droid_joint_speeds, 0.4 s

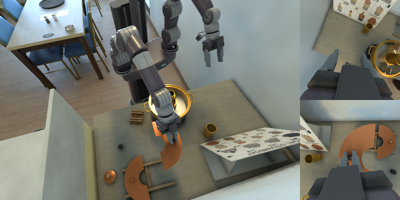R joints 2 33 8 80 -2 30 4, 637 -211 216, 48 -3 -87, -7 -100 0, 15. L joints 5 -2 -5 126 9 31 -17, 437 201 315, 50 -4 -87, -9 -100 0, 70. Torso joints 649. Base. Camera 795 -389 877, -50 26 -83, 52 85 -5

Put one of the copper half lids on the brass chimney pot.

[-0.42, -0.53, 0.05, 0.44, -0.36, 0.08, 0.67, 1.00, 0.00, 0.00, 0.00, 0.00, 0.00, 0.00, 0.00, 0.26, 0.000, 0.000, 0.000, 0.000]
